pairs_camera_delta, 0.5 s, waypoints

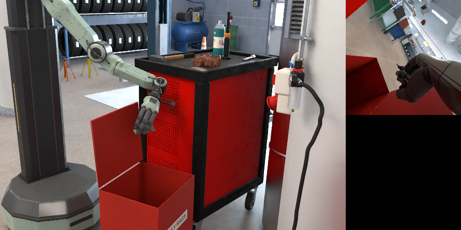R -134 69 1740, -41 91 -7, 9 -4 -100, 45, tips 17 24 148, 27 88 150, 6 87 150, -16 83 145. Camera 1322, 2 -95 -31

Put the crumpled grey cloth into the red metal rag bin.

position x=-2 y=+119 z=+38 grip=-14 thumb thumb_x=+4 thumb_y=+31 thumb_z=-8 index index_x=+0 index_y=-17 index_z=-3 middle middle_x=-1 middle_y=-9 middle_z=-2 ring ring_x=+1 ring_y=-4 ring_z=+0
